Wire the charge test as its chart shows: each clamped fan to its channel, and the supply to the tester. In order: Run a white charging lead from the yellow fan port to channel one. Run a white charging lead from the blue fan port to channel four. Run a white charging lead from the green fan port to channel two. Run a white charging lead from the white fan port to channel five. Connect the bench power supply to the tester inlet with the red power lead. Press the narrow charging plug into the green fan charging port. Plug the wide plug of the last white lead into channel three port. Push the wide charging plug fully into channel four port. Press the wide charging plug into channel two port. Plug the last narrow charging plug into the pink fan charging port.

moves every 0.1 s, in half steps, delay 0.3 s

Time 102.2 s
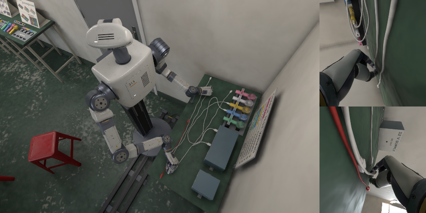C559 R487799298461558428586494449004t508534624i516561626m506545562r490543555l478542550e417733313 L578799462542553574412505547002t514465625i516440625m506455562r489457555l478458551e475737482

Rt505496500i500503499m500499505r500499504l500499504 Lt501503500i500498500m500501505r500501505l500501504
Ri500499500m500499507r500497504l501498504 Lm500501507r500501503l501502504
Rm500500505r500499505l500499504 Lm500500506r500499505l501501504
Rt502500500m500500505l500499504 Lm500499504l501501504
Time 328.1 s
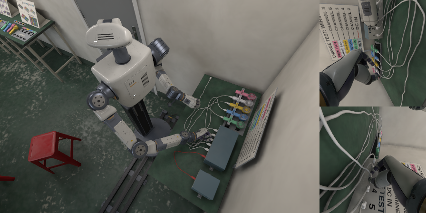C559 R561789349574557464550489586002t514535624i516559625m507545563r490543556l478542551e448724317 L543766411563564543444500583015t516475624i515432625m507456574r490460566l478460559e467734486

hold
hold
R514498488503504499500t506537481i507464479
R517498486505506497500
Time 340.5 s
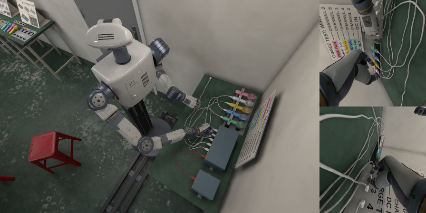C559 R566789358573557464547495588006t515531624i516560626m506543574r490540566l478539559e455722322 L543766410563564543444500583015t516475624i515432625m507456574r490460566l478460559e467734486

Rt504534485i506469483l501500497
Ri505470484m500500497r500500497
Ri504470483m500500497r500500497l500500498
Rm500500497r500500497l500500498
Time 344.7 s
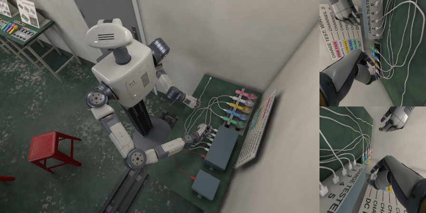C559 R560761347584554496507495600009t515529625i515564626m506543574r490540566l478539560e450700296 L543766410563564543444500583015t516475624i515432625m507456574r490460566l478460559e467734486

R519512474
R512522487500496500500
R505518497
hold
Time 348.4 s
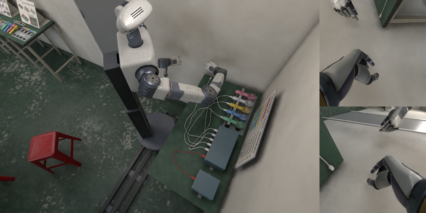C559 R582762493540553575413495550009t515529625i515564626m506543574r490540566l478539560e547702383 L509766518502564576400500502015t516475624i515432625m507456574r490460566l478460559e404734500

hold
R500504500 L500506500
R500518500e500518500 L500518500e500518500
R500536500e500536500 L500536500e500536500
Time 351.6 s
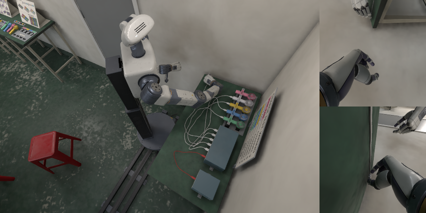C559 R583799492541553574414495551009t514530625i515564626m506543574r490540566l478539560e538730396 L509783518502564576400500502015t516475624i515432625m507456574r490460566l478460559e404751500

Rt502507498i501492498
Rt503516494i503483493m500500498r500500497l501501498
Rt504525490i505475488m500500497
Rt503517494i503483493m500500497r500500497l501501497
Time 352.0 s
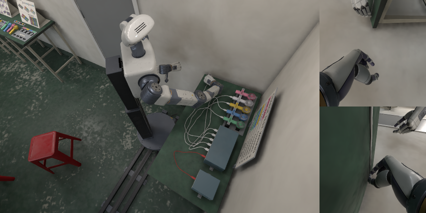C559 R584800492541553574414495551002t514533625i516558627m506543574r490540566l478539560e538730396 L509783518502564576400500502015t516475624i515432625m507456574r490460566l478460559e404751500

Rt502512496i502487495m500500497r500500497
R503494499t502517494i503483493m500500497r500500497l500500498
R501482498t503519493i504480492m500500497r500500497l500500498
R503462499500502500500t502513496i502487495m500500497r500500497l500500498
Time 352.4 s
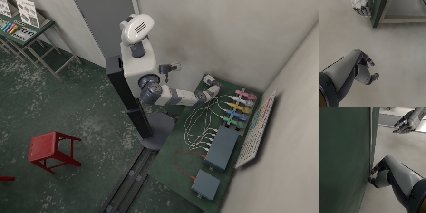C559 R583800492541553574414495551000t514535624i516557626m506543571r490540563l479540557e538730396 L509783518502564576400500502015t516475624i515432625m507456574r490460566l478460559e404751500

R501442498500504500500m500500497l500501498
R502436492500512500500t505512497m500500497r500501497l500501498
R505442485500526500500m500500497l500501498
R507458479502536501500t505514496i503486495m500501498l500501498
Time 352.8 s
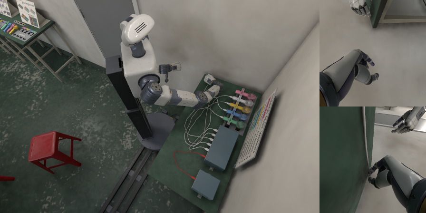C559 R584795492542553574415495552000t512535624i520556626m507543567r490540560l479540554e542728389 L510783518502564576400500502015t516475624i515432625m507456574r490460566l478460559e404751500

R508470475502538501500t503514496i502488496m500501498r500501499
R510480476502540501500m500501499
R512484476500540500500r500501499
R511488478500540500500t501513496i502486495r500501499
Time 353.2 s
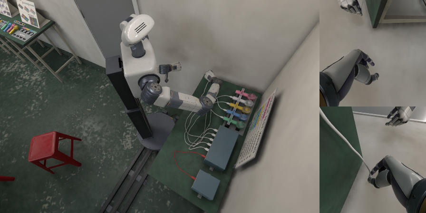C559 R585785489553553566424495564001t515534625i516557626m507544564r490541557l478541552e545724378 L509783518502564576400500502015t516475624i515432625m507456574r490460566l478460559e404751500

R511490478500540500500
R512494476500540500500
R514494477500542500500
R516496476500540500500
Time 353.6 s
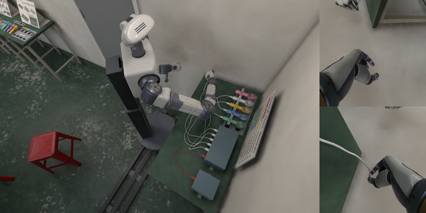C559 R588781484569553550444495583001t515535625i516557626m507545563r490542556l478542551e547721370 L509783518502564576400500502015t516475624i515432625m507456574r490460566l478460559e404751500

R518496476500540500500
R518498476500540500500
R517500478500540500500t502514495i503485494r499501500
R520500477500540500500t501512496i502486495
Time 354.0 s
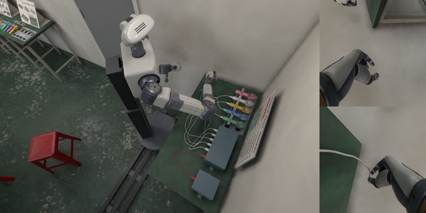C559 R591780478580553529470494595001t515535624i516557626m507545563r490542556l478542551e548718369 L509783518502564576400500502015t516475624i515432625m507456574r490460566l478460559e404751500

R520502475498542499500
R521504473498542499500t502513496i502487495
R525506474501540498500t502515495i503486495
R527508473501540498500t502513496i502487495
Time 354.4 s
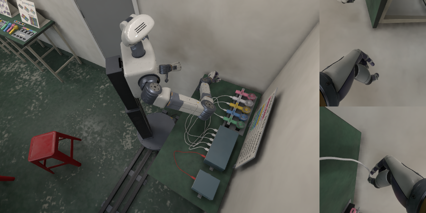C559 R595780472584554506497494600001t514534624i516557626m507545563r490543556l478542551e547721371 L509783518502564576400500502015t516475624i515432625m507456574r490460566l478460559e404751500

R533510468500540500500
R540516466500536500500t502514496i502486495e494510527
R552522462500532500500t502513496i502487496
R554526462500522500500
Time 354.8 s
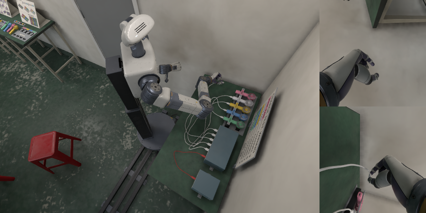C559 R600781466583553481526494597001t514534624i517557626m507545563r489543556l478542551e544725375 L509783518502564576400500502015t516475624i515432625m507456574r490460566l478460559e404751500

R551528466i502487495
R540522473
R531518480498500499500
R519510487
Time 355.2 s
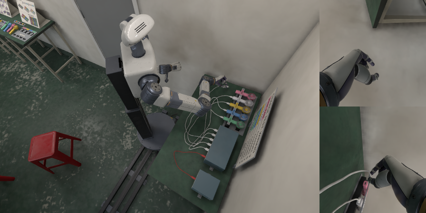C559 R611786457576554463547494588002t514534624i516557626m507545563r489543556l478542551e543727380 L509783518502564576400500502015t516475624i515432625m507456574r490460566l478460559e404751500

R508504496500500500500
hold
hold
hold
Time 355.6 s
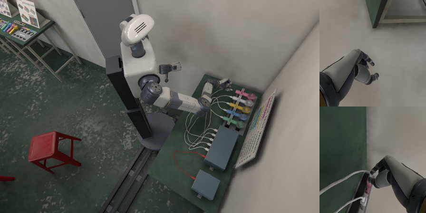C559 R616789453576553462547495588001t514534624i517557626m507545563r489543556l478542551e543728380 L509783518502564576400500502015t516475624i515432625m507456574r490460566l478460559e404751500

hold
R509502499511508493500t502515495i502486494
R518502495518514489500
R519502493515512492500
R518498491
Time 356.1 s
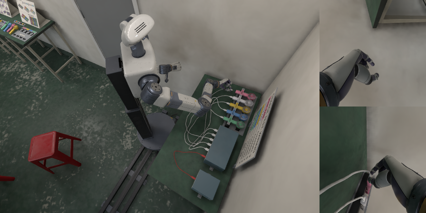C559 R616789453576553463547494588001t514534624i517557626m507545563r489543556l478542551e543728380 L509783518502564576400500502015t516475624i515432625m507456574r490460566l478460559e404751500

R513500492
R511500493498498499500
R508500494496496501500
R506500495495496503500
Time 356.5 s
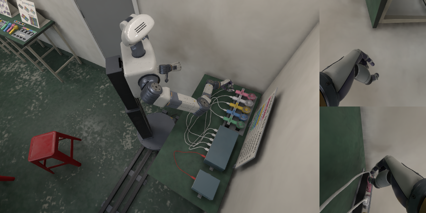C559 R620789452576553462553485584001t514534624i517557625m507545563r489543556l478542551e541730381 L509783518502564576400500502015t516475624i515432625m507456574r490460566l478460559e404751500

R504500495
R502502494497498501500t503518494i502483494
R504502495t504521492i503480492
Rt504524491i504477490
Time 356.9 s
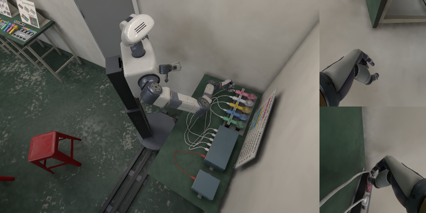C559 R621789451576553462551487585001t514534624i517557625m507545563r489543556l478542551e542729381 L509783518502564576400500502015t516475624i515432625m507456574r490460566l478460559e404751500

R506502494497500501500t504527489i505474488
R506502494495498503500t504529487i505471485
Rt505530486i506470484
R506502494
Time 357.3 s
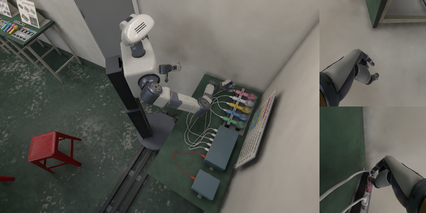C559 R621789451576553463550488586001t514535624i516557626m507545563r489543556l478542551e542729380 L509783518502564576400500502015t516475624i515432625m507456574r490460566l478460559e404751500

hold
hold
R507500492503504499500t506534483i507466481
R507500492505504497500t506535482i508465480
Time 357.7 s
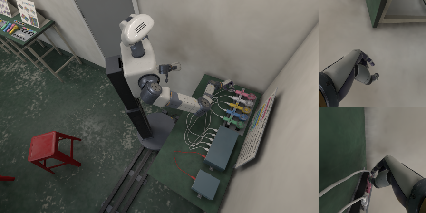C559 R621789451576553463549490587000t514535624i516557625m507545563r489543556l478542551e542728380 L509783518502564576400500502015t516475624i515432625m507456574r490460566l478460559e404751500

R507502490
R511504487t506535482
R513504485498502499500
R516504484496500501500e507490498
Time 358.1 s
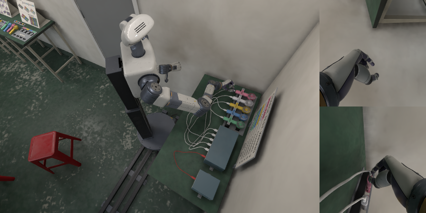C559 R622789451576553463550488586000t514536624i516557625m507545563r489543556l478542551e542728380 L509783518502564576400500502015t516475624i515432625m507456574r490460566l478460559e404751500

hold
hold
hold
hold
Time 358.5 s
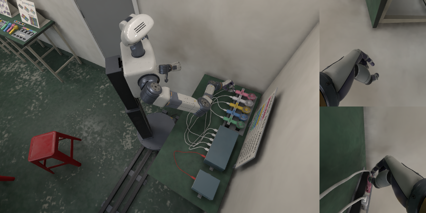C559 R622789450576553463549489586000t514536624i516557625m507545563r489543556l478542551e542728380 L509783518502564576400500502015t516475624i515432625m507456574r490460566l478460559e404751500

R516504484t506536481i508464478
R519504481498502499500
R522504477
R522504477496502501500
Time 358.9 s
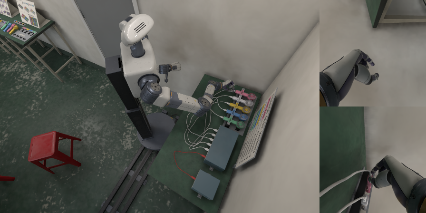C559 R622789450576553463549489587000t514536624i516557625m507545563r489543556l478542551e543728379 L509783518502564576400500502015t516475624i515432625m507456574r490460566l478460559e404751500

R522506477
hold
R517506478498502499500
hold
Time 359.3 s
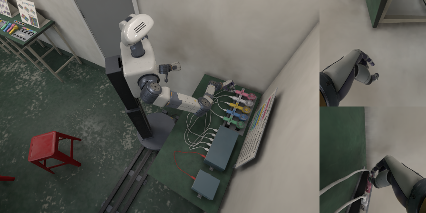C559 R623789450576553463548491587000t514536624i516557625m507545563r489543556l478542551e543727379 L509783518502565576400500502015t516475624i515432625m507456574r490460566l478460559e404751500

hold
R509502490500502500500t504527488i506471486
R503500499t501510497i502489496
R502502501500500500500t500499500i500501500
